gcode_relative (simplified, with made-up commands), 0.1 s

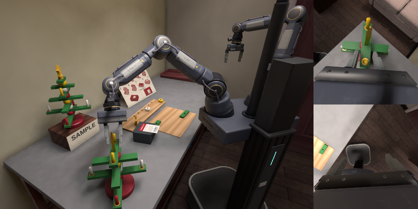R 407 -179 377, 0 0 -100, 0 -100 0, 110. L -98 741 227, -57 7 -82, 11 99 0, 39. Base. Camera -653 719 656, 86 -24 -45, -28 -96 -1

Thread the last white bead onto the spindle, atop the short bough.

T2 G91 G1 X14.3 Y-4.5 Z4.3 A-0.2 B0.1 C-0.5 S53.4
